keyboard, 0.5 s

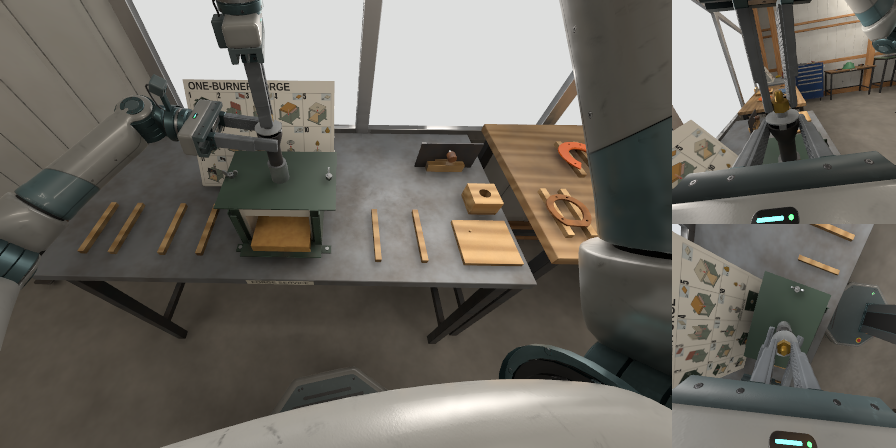R -137 285 477, 0 100 1, 16 1 -99, 26. L -129 332 477, 99 13 -2, -2 0 -100, 51. Base. Camera 1349, 0 80 60, 100 0 0

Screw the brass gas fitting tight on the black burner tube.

R> q37 z10 L> x10
